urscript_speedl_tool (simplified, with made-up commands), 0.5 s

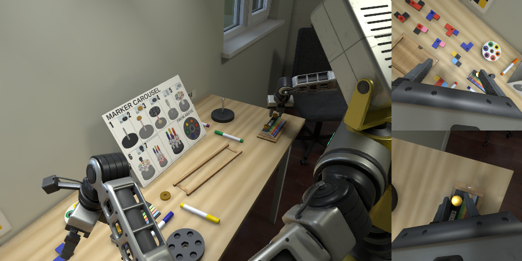R 365 680 1136, 3 90 43, 100 0 -6, 34. L -271 510 380, -50 87 6, 12 0 99, 110. Base. Camera 732, -2 56 83, 100 3 0

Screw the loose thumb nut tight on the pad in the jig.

right: speedl(in_tool([0.000, 0.001, 0.002, 0.00, -0.60, 0.00]), a=5)
right: rq_move(177)
left: speedl(in_tool([0.000, 0.000, 0.000, 0.00, 0.00, 0.00]), a=5)
left: rq_move(0)
set_base([0.000, 0.000, 0.000])
